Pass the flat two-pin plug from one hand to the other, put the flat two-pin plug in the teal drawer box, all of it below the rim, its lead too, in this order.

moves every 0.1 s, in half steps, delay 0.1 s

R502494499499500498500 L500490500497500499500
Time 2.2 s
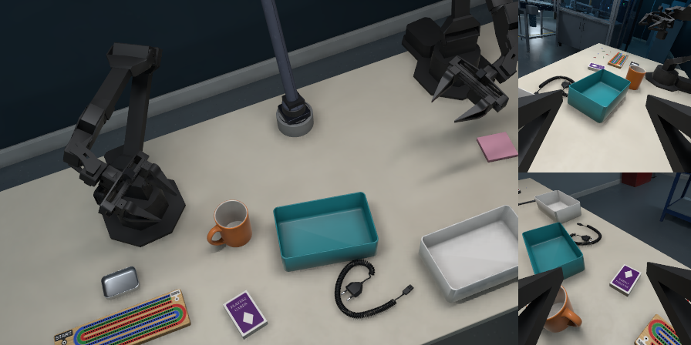C553 R427738404583545466462500408066 L570746460419522445442486580066

R507496496498498501500
R515500493499496503500
R532508487499490506500
R552518481497484511500
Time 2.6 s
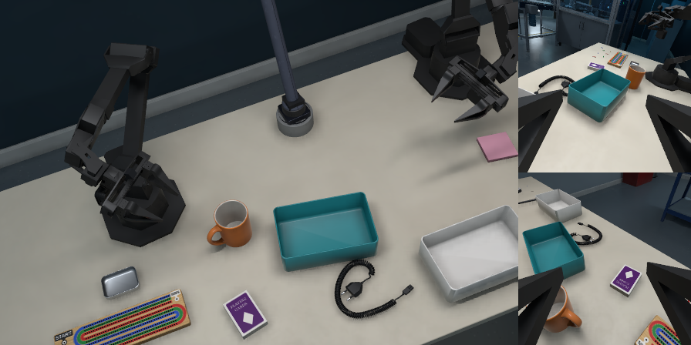C553 R428738404583546467463499407066 L570746460419522445442486580066

R577528475496478517500
R601536472495470522500
R620542469494464525500
R631548468494460528500
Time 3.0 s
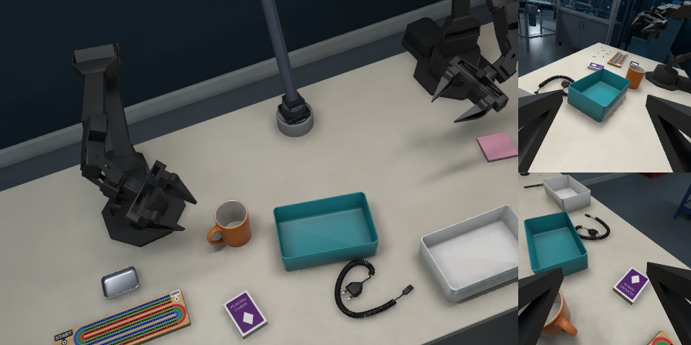C553 R439744401581553476474496403066 L570746460419522445442487580066

R637550466492458529500
R637552466493458530500
R640550467493458530500
R640550467495458529500
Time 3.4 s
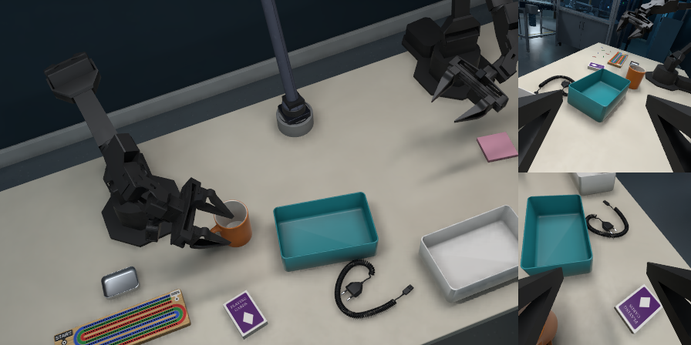C553 R458752396575565492497491400066 L570746460419522445442487580066

R640552467494458528500
R638554468494458528497
R633562471494458528500
R627570472495458529496
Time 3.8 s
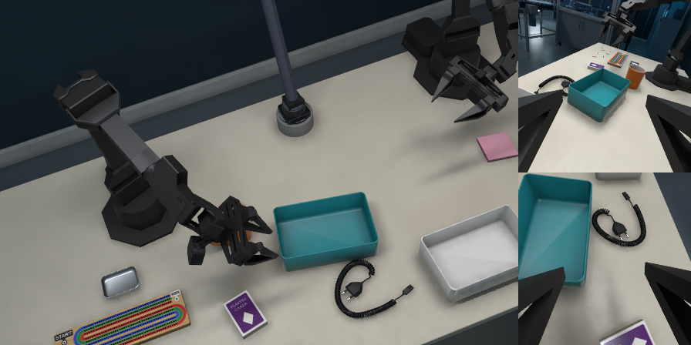C553 R479761391564577506521490403063 L570746460419522445442487580066

R622578473495460527500
R620586472495464527496
R615588473494466525500
R609588474495466522500
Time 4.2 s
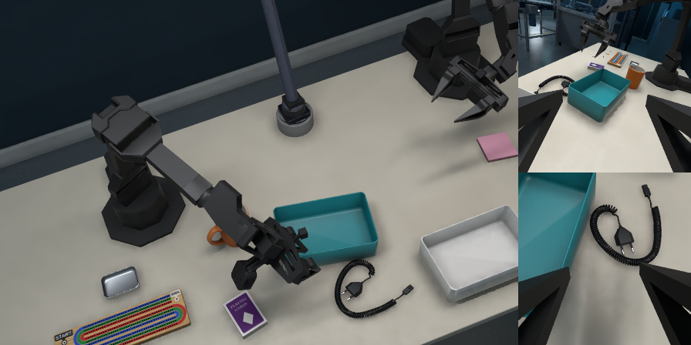C553 R497775387549586517542494409055 L570746460419522445442487580066

R599580478494468520500
R587570481495474518497
R569552485497480514500
R549534488496486509500
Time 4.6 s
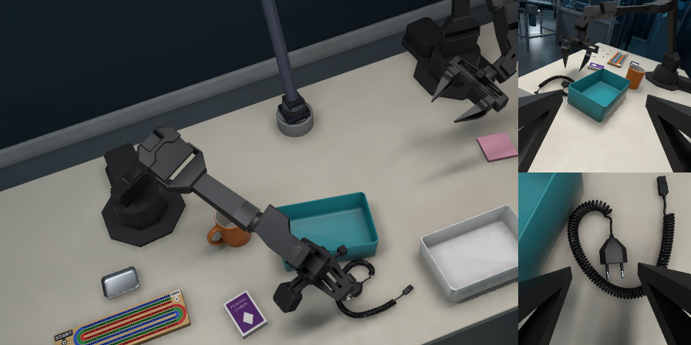C553 R511789383535591522556498417052 L570746460419522445442487580066

R532514491498490504500
R520500494
hold
hold
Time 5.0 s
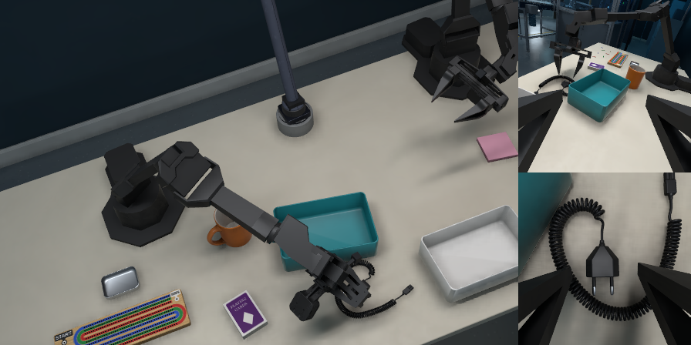C553 R515794382530593523561501420052 L570746460419522445442487580066

R508486497498500497497
R506492499
R506500499499502498500
R506514501500506500500
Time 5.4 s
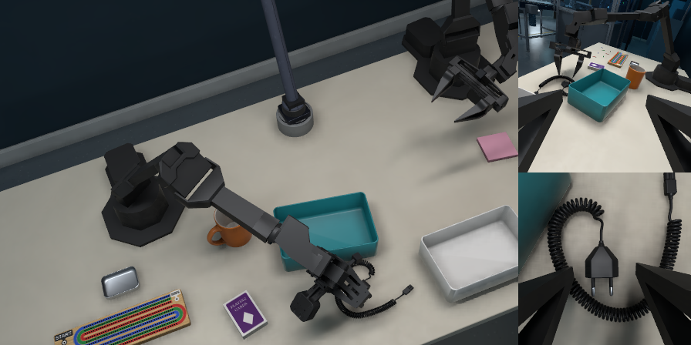C553 R516794382530593523561501420049 L570746460419522445442487580066

R505528504501506502500
R504536507
R504536510500502500497
R505528508502502499497
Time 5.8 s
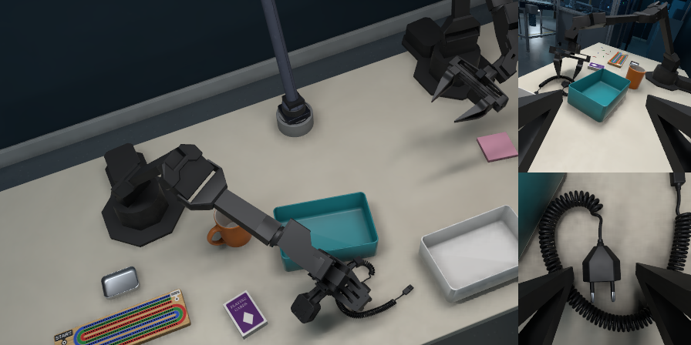C553 R516799383529593523559502419048 L570746460419522445442487580066

R506518506501500497474
hold
R505502504
R504500502
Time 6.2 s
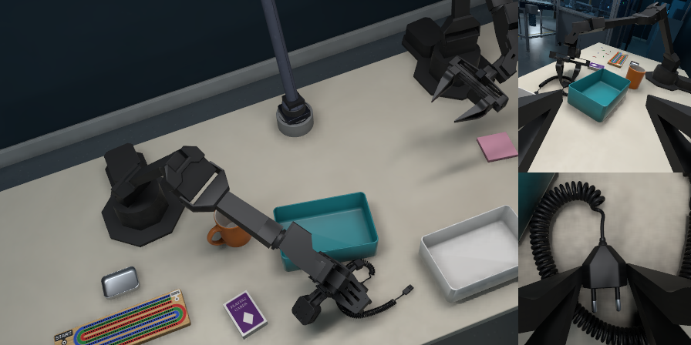C553 R516802383529593523558502419034 L570746460419522445442487580066

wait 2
R499482503
R496462505498500497500
R486434509495500496500
R479402511494498494500
R477376512489492490500
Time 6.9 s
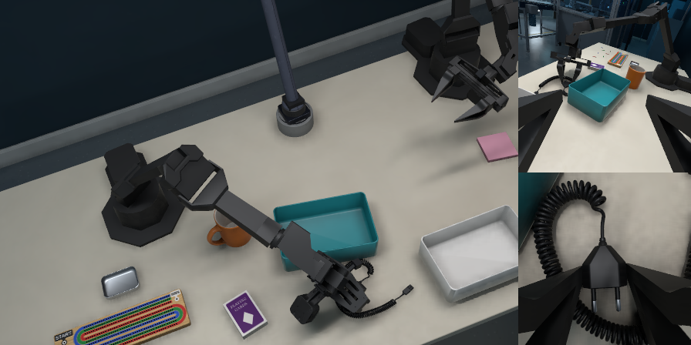C553 R515802384528593524558503419034 L570746460419523445442487580066

R480360513484484486500
R483368511479474485500
R489382512473468484500
R493394511471462483500
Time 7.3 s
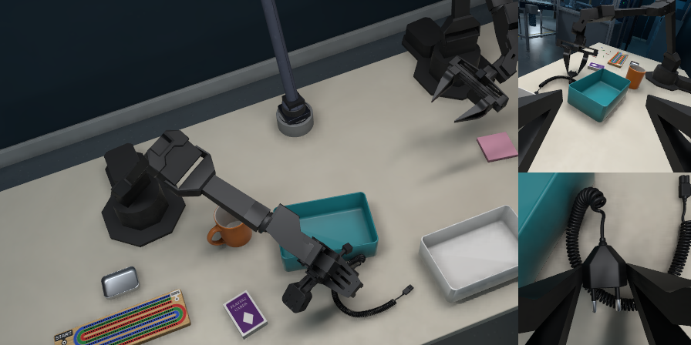C553 R511790386529593521565498424034 L570746460419523445442487580066

R497400511469460481500
R501402509468458482500
R501402506467456481500
R501402506467456481500
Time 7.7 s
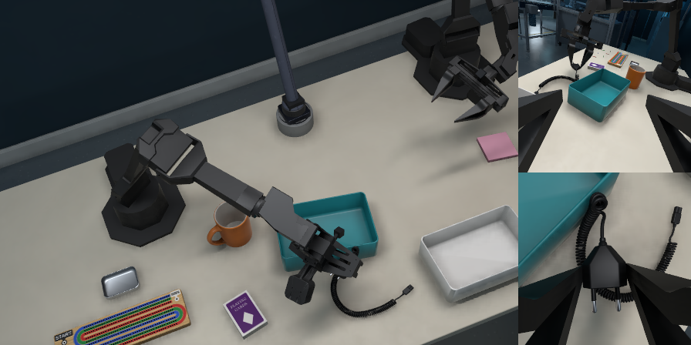C553 R510782387529594515579485441034 L570746460419523445442487580066

R500400507467456481500
R499400510467458481500
R497402511467456481500
R496402509467456481500
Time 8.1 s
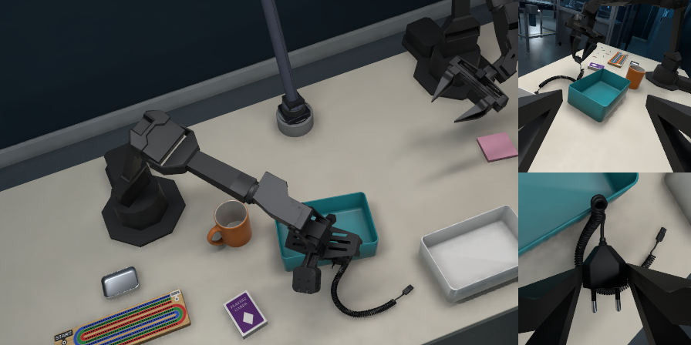C553 R509774388532594509590473465034 L570746460419523445442487580066

R496404509467456481500
R496404509467458481500
R496404509467458481500 L499488498
R496404509468458482500 L497488492494502499500
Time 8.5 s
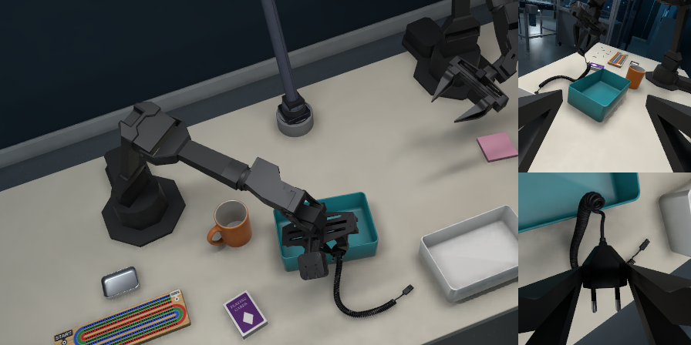C553 R509767389535593503593465492034 L570746460419523445442487580066

R495406510468456482500 L493486485490504495500
R494406513468456482500 L488480477483508487500
R494406513468456480500 L480476468477512482497
R492406514468458480500 L474470459469516477500
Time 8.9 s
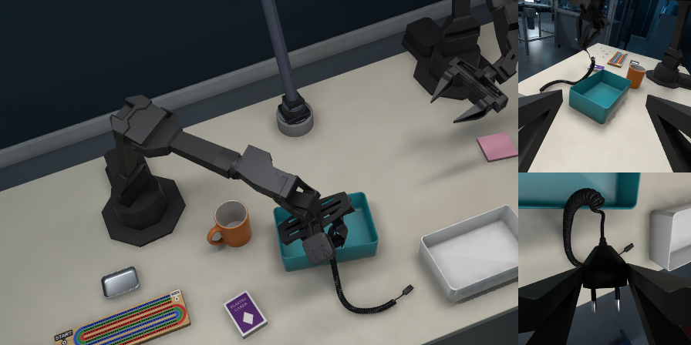C553 R508759390540592499590461520034 L569745459419523446444492582066

R491408513469460481500 L471468457468518475500
R493420511476470484500 L476472465474514481500
hold
hold
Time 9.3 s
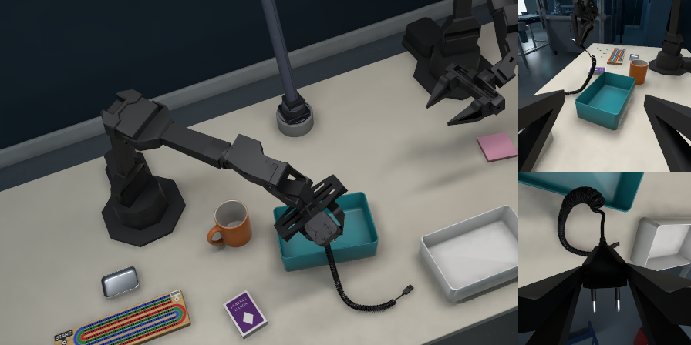C553 R508752391545589497582461542034 L566742453417525450451510586063

L497490492494502499500
hold
hold
hold
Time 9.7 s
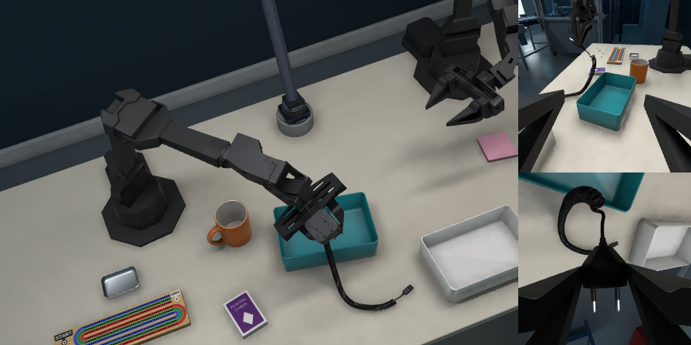C553 R508752391545589496581461544034 L565742453417526450452512587063

hold
R495440508487486487500 L488478481485508491497
R494426513479472485500 L479470466474514481500
R495414515472462482500 L470462455464520473500
R496408517470458479500 L465462451460520471500
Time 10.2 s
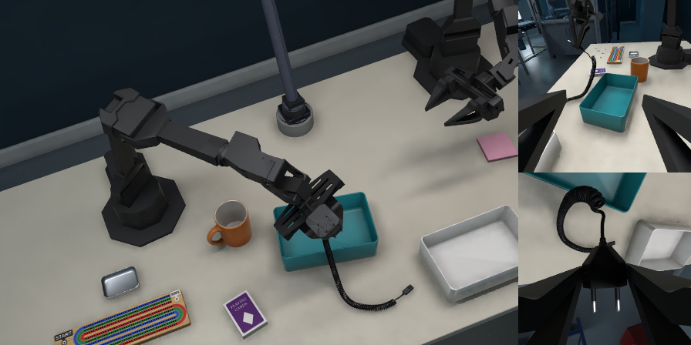C553 R508750392546588496576462552034 L564740450416527452457521588060

R499410517470458479500 L464460450460522471500
R503414519468458480500 L461460449460522471496
R508418521468458480500 L461458449460522471500
R516422525468458480500 L461458449459522469500
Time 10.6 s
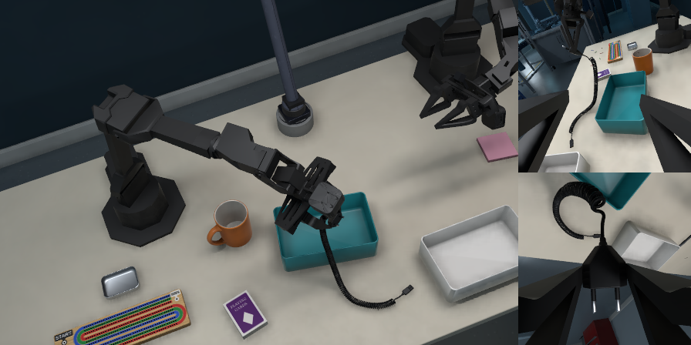C553 R508743394552585496559467574034 L558735443416531456472544585056

R520420525467458478500 L463456448459522469500
R523418526468458475500 L464456450459522469496
R524422527469456477500 L463458452460522471500
R525430529470456479500 L464458454460522471500
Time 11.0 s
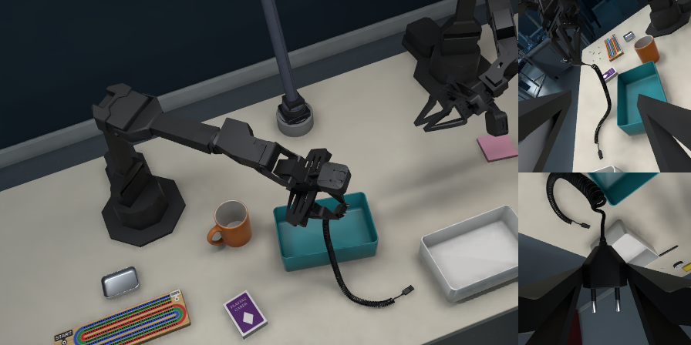C553 R512740397558582497538476589034 L553730436416537460491563577052

R527440528469458481500 L462458455460522471500
R530450526471458483500 L462458455460524471497
R531456523471458483500 L462460458460524471500
R531464523473458484500 L462460458460524471500
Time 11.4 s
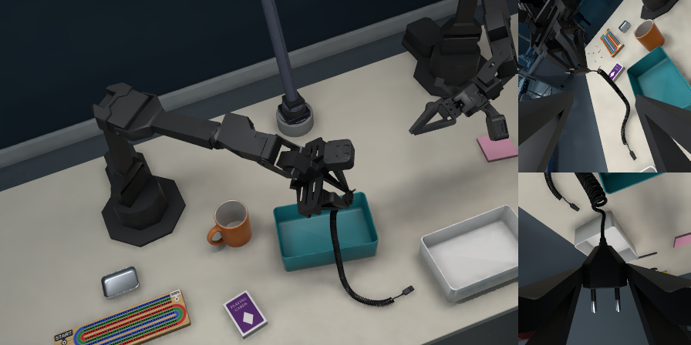C553 R515736400563578500514489598034 L548726429418543462511577563049

R532468525474458485500 L463458457459524469500
R530468526474456485500 L462458455459524469497
R530464526474456485500 L462460455459522469500
R529464527474456485500 L462464458460522471500
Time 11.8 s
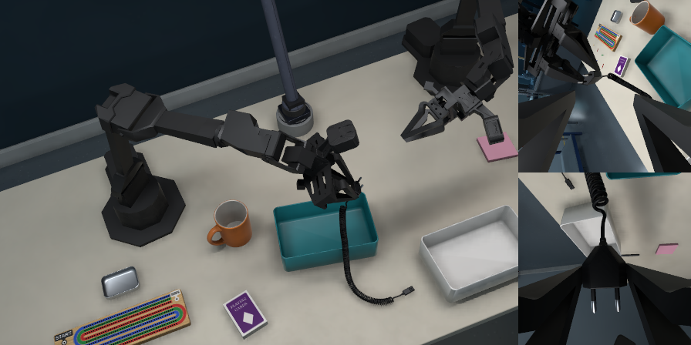C553 R519733404566575505490503599034 L542722422421549462531584544046

R526466526475460487500 L458474460460522471500
R522466524478464488500 L456484464460522471500
R517470520482472490500 L454496468462522474500
R514472515487480491500 L455504474465520477500
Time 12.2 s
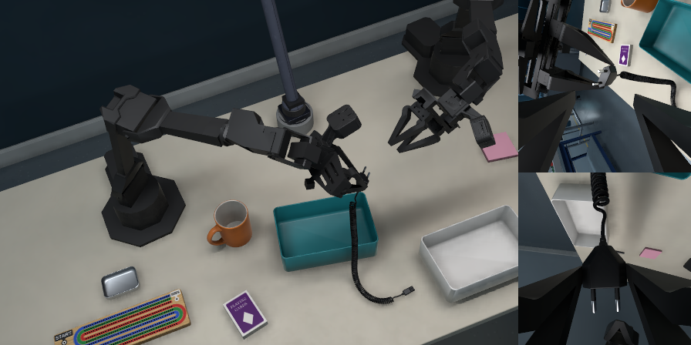C553 R523731407568572510470516594034 L537720415425554461549584523046

R509476511493488493500 L461504480472514482500
R507478507 L472500485478510488500
L482492490
hold
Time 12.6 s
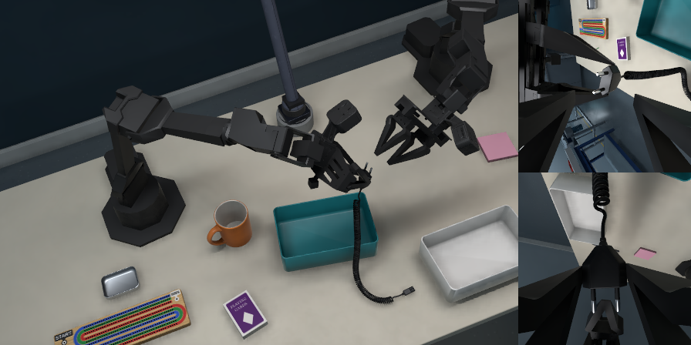C553 R524730408569572511464520591034 L531723412428557460559581508046

hold
hold
hold
hold
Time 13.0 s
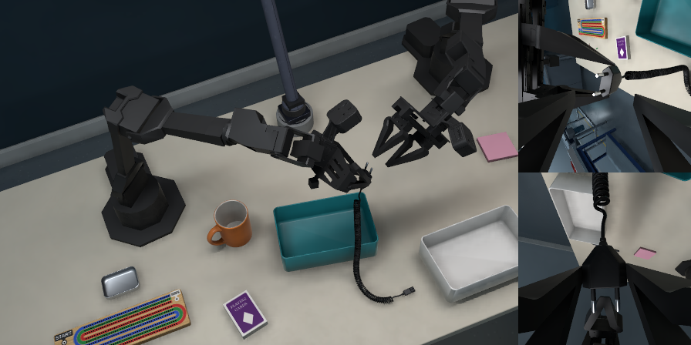C553 R524730408569572511464520591034 L531724412428557460559580507046

hold
hold
hold
hold
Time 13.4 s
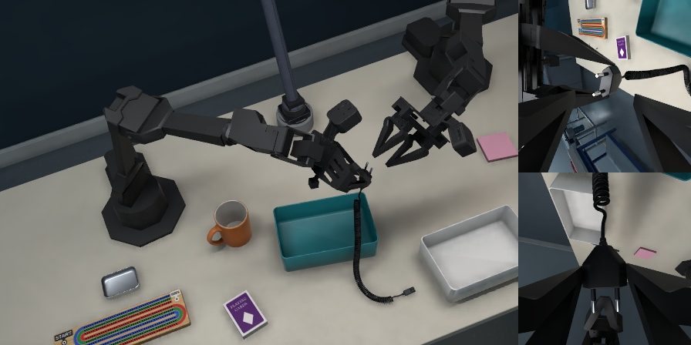C553 R524730408569572511464520591034 L531723412428557460559580507046

hold
hold
hold
hold
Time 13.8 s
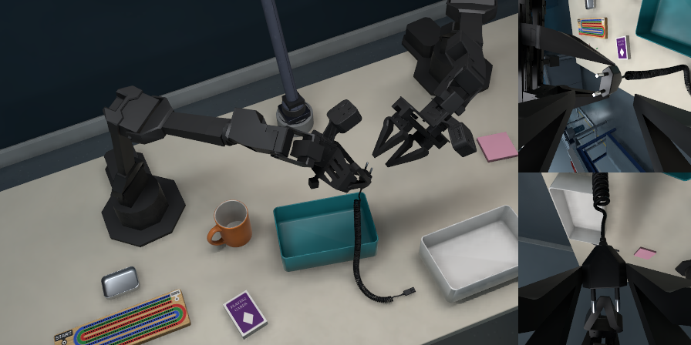C553 R524730408569572511464520591034 L531723412428557460559580507046

hold
hold
hold
hold
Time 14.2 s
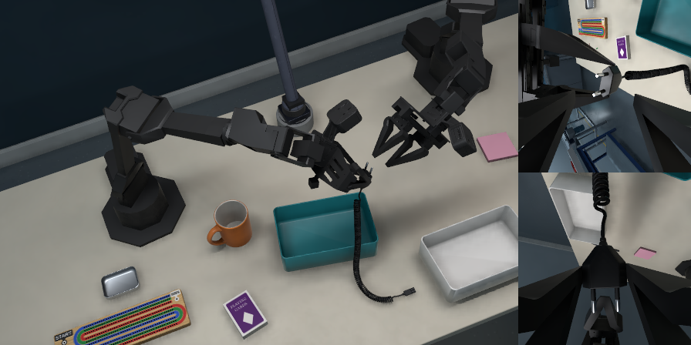C553 R524730408569572511464520591034 L531723412428557460559580507046

hold
hold
hold
hold
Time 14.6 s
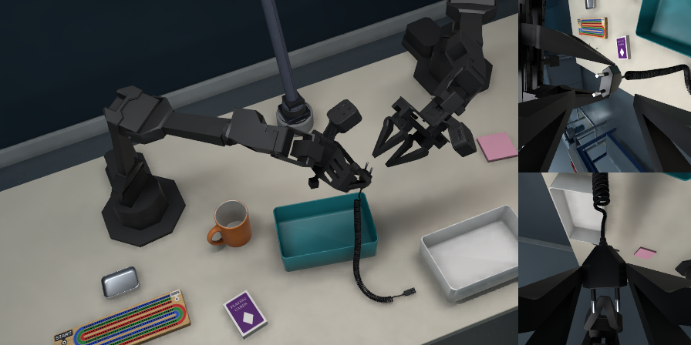C553 R524730408569572511464520591034 L531723412428557460559580507046

hold
hold
hold
hold
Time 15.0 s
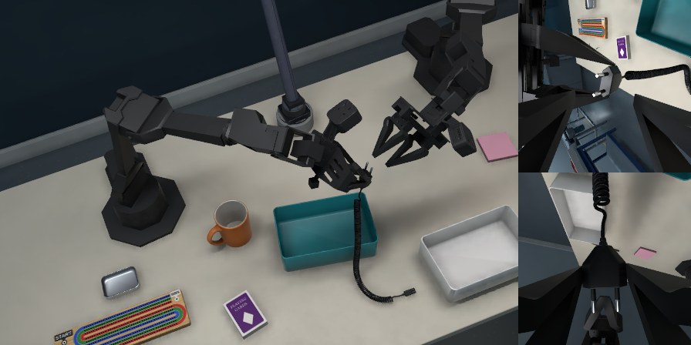C553 R524730408569572511464520591034 L531723412428557460559580507046

hold
hold
hold
hold
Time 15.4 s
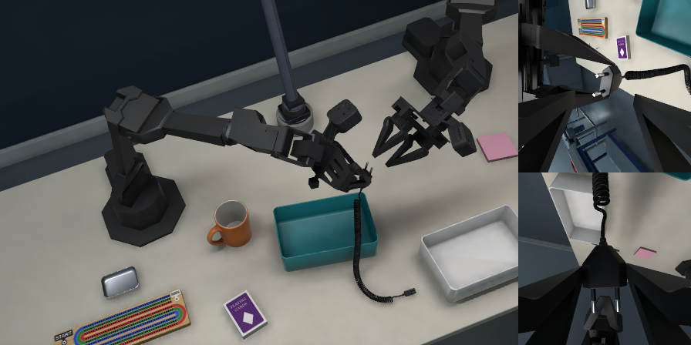C553 R524730408569572512464520591034 L531723412428557460559580507046

L497482499494500501500
hold
hold
L498482501
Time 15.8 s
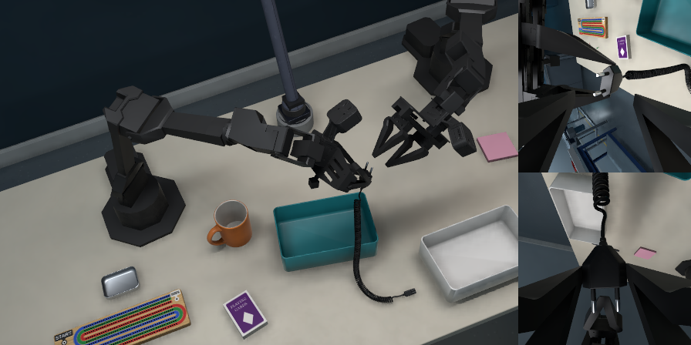C553 R524730408569572512464520591034 L531723411428557460559580507046

hold
hold
hold
L498480504490502499500
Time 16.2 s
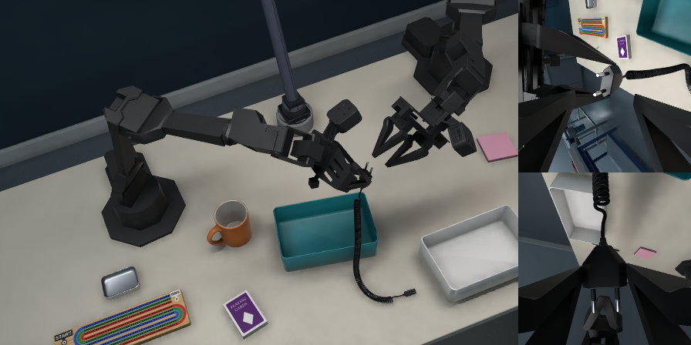C553 R524730408569572512464520591034 L531723411428556460559580507046

L495480503483502496497
L487496499481504493500
L479508497480504491500
L472508494481504493500
